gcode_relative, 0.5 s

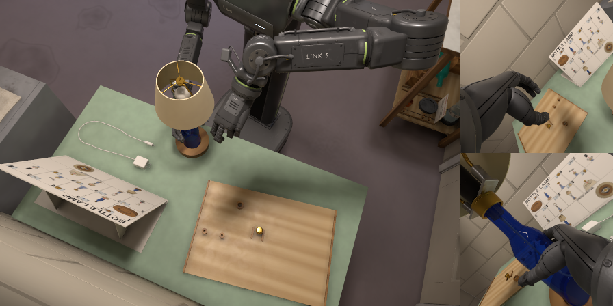R 432 3 131, 24 97 -6, 97 -24 3, 76, tips 12 -5 104, 18 84 106, 3 83 105, -11 84 102, -24 83 89. L 488 177 431, 0 -1 -100, -100 1 0, 40, tips 12 -13 104, 20 -65 105, 5 -66 105, -8 -34 56, -17 -33 50. Base. Camera 789 371 1126, -33 -20 -92, -56 83 2

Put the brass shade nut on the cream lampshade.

T1 G91 G1 X0.0 Y0.0 Z0.0 A0.0 B0.0 C0.0 S76.7
T2 G91 G1 X21.6 Y63.8 Z-96.9 A0.0 B-0.4 C9.4 S40.3
